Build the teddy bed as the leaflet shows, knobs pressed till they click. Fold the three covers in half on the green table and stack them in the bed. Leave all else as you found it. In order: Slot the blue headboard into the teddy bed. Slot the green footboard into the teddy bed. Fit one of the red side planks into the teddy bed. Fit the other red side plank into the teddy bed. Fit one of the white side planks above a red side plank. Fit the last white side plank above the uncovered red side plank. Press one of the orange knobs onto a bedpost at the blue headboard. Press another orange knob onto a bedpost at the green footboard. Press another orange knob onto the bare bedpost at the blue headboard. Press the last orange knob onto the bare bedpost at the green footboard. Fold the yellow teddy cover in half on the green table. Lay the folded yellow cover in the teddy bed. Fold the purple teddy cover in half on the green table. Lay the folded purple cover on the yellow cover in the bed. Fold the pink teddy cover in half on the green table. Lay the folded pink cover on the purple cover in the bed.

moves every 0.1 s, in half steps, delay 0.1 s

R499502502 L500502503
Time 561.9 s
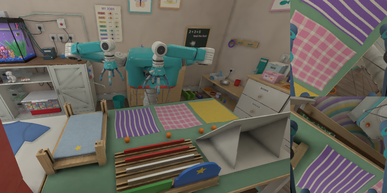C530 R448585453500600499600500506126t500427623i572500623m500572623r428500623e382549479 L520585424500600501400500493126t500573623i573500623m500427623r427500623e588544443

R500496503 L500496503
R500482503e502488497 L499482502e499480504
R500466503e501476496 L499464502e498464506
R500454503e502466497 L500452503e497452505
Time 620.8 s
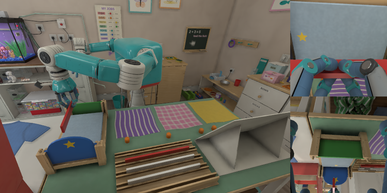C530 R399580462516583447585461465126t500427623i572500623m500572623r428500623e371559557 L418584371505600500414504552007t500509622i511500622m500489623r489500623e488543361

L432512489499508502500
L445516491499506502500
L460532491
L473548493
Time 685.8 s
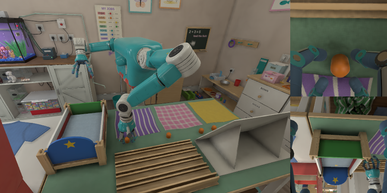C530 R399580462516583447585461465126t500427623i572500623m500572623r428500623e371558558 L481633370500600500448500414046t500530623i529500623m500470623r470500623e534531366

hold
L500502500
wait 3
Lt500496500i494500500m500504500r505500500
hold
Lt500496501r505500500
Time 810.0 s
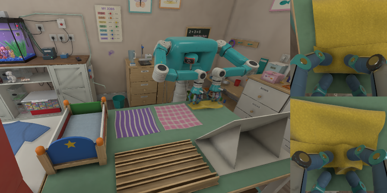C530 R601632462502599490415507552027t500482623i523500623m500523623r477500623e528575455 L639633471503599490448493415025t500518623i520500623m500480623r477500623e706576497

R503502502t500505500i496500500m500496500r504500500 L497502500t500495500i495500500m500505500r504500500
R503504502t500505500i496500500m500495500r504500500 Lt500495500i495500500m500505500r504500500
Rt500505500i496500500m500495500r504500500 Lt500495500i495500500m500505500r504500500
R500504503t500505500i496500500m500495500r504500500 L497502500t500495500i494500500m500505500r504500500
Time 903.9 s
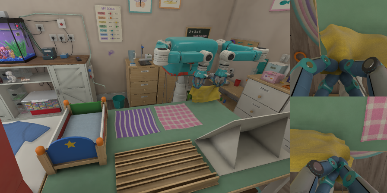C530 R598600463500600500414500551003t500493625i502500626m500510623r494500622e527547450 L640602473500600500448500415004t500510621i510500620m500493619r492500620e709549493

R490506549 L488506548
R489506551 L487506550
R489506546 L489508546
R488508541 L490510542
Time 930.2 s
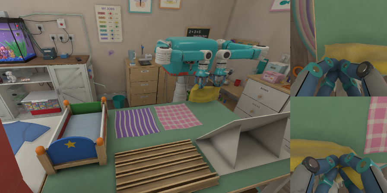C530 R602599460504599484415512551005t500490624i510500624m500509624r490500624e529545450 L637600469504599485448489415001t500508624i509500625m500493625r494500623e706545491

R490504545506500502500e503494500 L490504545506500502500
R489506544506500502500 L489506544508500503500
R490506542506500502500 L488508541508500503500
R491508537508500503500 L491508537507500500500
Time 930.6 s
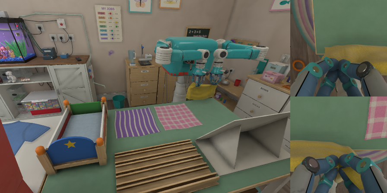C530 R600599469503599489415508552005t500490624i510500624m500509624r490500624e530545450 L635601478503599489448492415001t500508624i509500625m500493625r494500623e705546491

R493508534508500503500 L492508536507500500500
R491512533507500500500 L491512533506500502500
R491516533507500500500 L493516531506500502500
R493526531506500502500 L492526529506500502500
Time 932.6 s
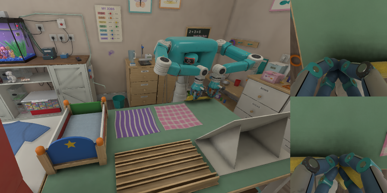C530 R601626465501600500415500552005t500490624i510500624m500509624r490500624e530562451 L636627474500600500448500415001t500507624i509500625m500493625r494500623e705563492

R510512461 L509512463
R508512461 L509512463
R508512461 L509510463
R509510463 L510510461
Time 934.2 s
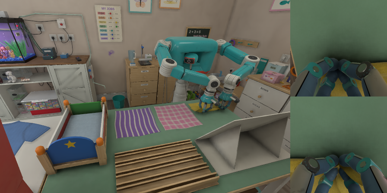C530 R608632435501600500415501552005t500490624i510500624m500509624r490500624e538564452 L643633444500600500448500415001t500507624i509500625m500493625r494500623e697564489

hold
R493502503t500519488i473500481r528500481 L503502502i473500480m500528479r523500483
R487502505t500511493i483500488m500484489r517500488 L506502502t500491493i483500488m500517487r513500490
R489502505t500493498i504500496m500505497r497500496 Lt500509498i504500496m500495496r492500498
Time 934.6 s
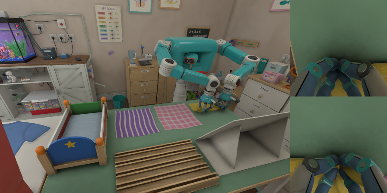C530 R607632435501600500415501552005t500490624i510500624m500509624r490500624e538564452 L644633444500600500448500415001t500507624i509500625m500493625r494500623e697564489

Rt500481499i519500499m500519499r482500499 L503502502t500521499i520500498m500479498r477500500
Rt500479500i521500500m500522500r479500500 Lt500524500i522500499m500476499r474500501
Rt500483500i519500501m500520501r480500501 Li521500501m500477500r479500502
Rt500494500i509500500m500510501r490500500 Lt500507500i510500500m500489500
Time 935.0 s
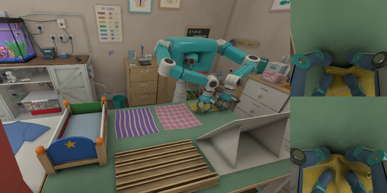C530 R606632435501600500415501552039t500473623i525500623m500525623r475500623e536564452 L645634444501600500448500415038t500527623i525500623m500476623r476500622e698564490

Ri503500500m500503500r497500500 Lt500501500i503500500m500497500r496500500
Lr499500500
Rm500499500
L499500502
R500496503 L499494502
R500488503 L499488502
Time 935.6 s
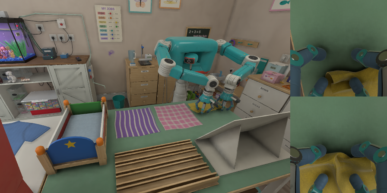C530 R606632435501600500415501552048t500469623i531500623m500530623r470500623e536564452 L644633444501600500448500415048t500531623i531500623m500470623r469500623e698564490

R500478500499498502500 L500480500
R500474500 L500474500499500502500
R499468502497500500500 L500466500
R499462502496500499500 L500464500496500499500
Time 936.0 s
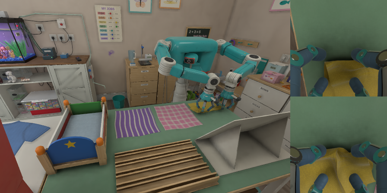C530 R606628435500600500414500552048t500469623i531500623m500530623r470500623e536561451 L644629444500600500448500415048t500531623i530500623m500470623r469500623e699562489

R499460502494500498500 L498462499492500497500
R498462503491500499500 L500462500491500499500
R498466503491500499500 L500464500491500499500
R496472502492500497500 L500470500492500497500
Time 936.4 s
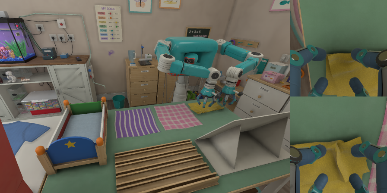C530 R606619436501600495414504552048t500469623i531500623m500530623r470500623e534556450 L644620443501600495448496415048t500531623i530500623m500470623r469500623e701557489

R496478502494500498500 L501478498494500498500
R499484502496500499500 L501486498496500499500
L502494501
R499500502
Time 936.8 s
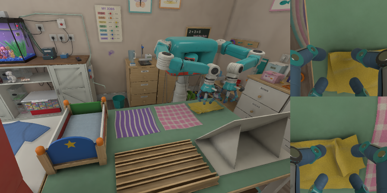C530 R606614436502599490414507551048t500469623i531500623m500530623r470500623e533553450 L645615442502599490448493415048t500531623i530500623m500470623r469500623e702554489

hold
hold
R499504509500498500500t500503500i497500500m500497500r503500500
R494506515502496501500t500504499i495500499m500495499r505500499
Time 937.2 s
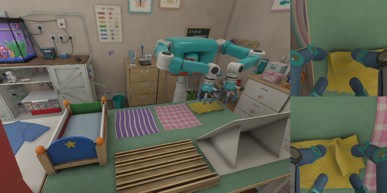C530 R606613436502599490414507551048t500469623i531500623m500530623r470500623e532553450 L645615442502599490448492415048t500531623i530500623m500470623r469500623e702553489

R490510525503492502500t500503500i497500500m500497500r503500500
R488514531504488501500t500503499i496500499m500496499r505500499
R487520535504488501500t500499500i501500500m500501500r499500500
R487524535506486502500t500500501i501500500r499500500
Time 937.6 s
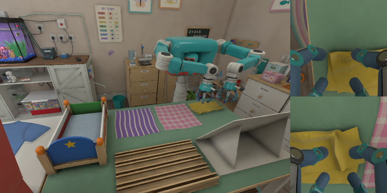C530 R604615440502600492412505546040t500473623i527500623m500526623r473500623e531554450 L645615442502599490448493415048t500531623i530500623m500470623r469500623e702553489

R488526531506484502500t500499501i501500501m500501501
R489526526506484502500
R492528521506484502500
R494530515506486502500
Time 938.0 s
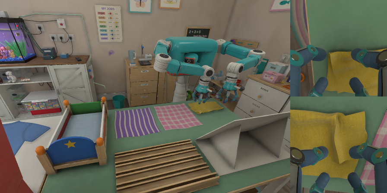C530 R601621447501600496407502536041t500473623i528500623m500527623r473500623e529557451 L645615442502599490448493415048t500531623i530500623m500470623r469500623e702553489

R497532508503490502500
R499534504502494501500
R500532503
R499530502
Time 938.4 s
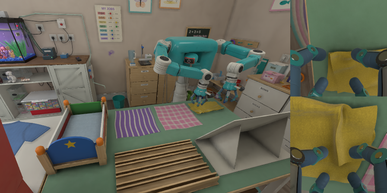C530 R601627449500600500404500528041t500473623i527500623m500527623r473500623e529561451 L645615442502599490448493415048t500531623i530500623m500470623r469500623e702553489

R499524502
R499518502e503500500
R500510500
L499500502
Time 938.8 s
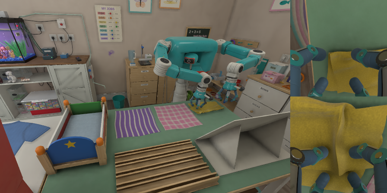C530 R600633449500600500404500528041t500473623i527500623m500527623r473500623e530563452 L645615442502599490448493415048t500531623i530500623m500470623r469500623e702553489

hold
hold
Rt500505500i495500500m500495500r503500501
Rt500506500i494500500r504500501
Rt500506500m500494500r504500500
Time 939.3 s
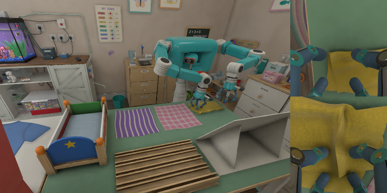C530 R601633449500600500404500528040t500473623i527500623m500526623r473500623e530563452 L645615442502599490448493415048t500531623i530500623m500470623r469500623e702553489

Rt500506500i494500500m500494500r506500500
Rt500506500i494500500m500494500r506500500
Rt500506500i494500500m500494500
Rt500506500i494500500m500494500r506500500
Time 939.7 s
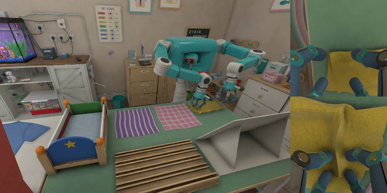C530 R600633449500600500404500528023t500482623i519500624m500519624r479500624e530563452 L644615442502599490448493415048t500531623i530500623m500470623r469500623e702553489

Rt500506500i494500500m500494500r506500500
Rt500506500i494500500m500494500r506500500
Rt500506499i494500499m500494499r506500499
Rt500506499i493500499m500494499r506500499
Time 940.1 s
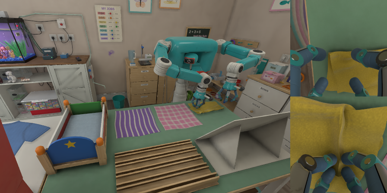C530 R600633449500600500404500528011t500488624i513500624m500513624r485500624e530563452 L644615442502599490448493415048t500531623i530500623m500470623r469500623e702553489

Rt500506499i494500499m500494499r506500499
Ri494500500m500495500r505500500
Rt500502499i492500499m500494500r505500500
Ri490500500m500492500r506500499
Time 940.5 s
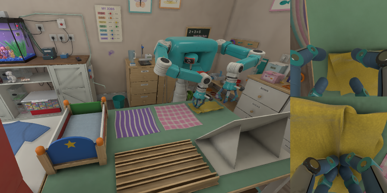C530 R600633449500600500404500528005t500491625i511500625m500509624r490500624e530563452 L644615442502599490448493415048t500531623i530500623m500470623r469500623e702553489

Ri496500498m500491501r508500499
Rm500493499r510500500
Ri496500496m500495496
Rt500507497i486500496m500487494r511500494
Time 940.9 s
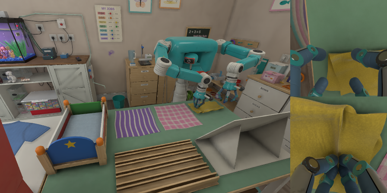C530 R601632449500600500404500528005t500490624i509500626m500508628r490500626e530563451 L644615442502599490448493415048t500531623i530500623m500470623r469500623e702553489

Rt500510495i480500493m500481491r516500489
Rm500481491
Ri481500491m500481491
Rt500510495
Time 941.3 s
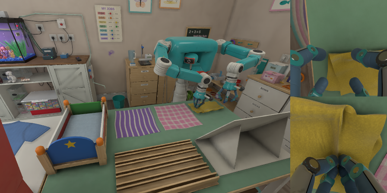C530 R600633449500600500404500528003t500491624i507500627m500507627r491500626e530563452 L644615442502599490448493415048t500531623i530500623m500470623r469500623e702553489

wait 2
R500500503t500514492i476500486m500476486r521500486
R500496503t500517490i471500483m500471483r525500483
R502490501500502500500
R503484502r525500483
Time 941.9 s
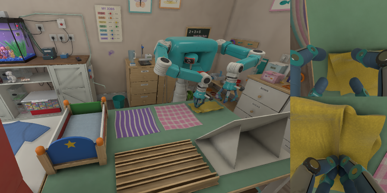C530 R601632449500600500404500528002t500491624i507500627m500506627r491500626e530562451 L644615442502599490448493415048t500531623i530500623m500470623r469500623e702553489

R504482505500502500500i471500482m500471482
R504484505500504500500
R504490505500504500500
R503494507500506500500
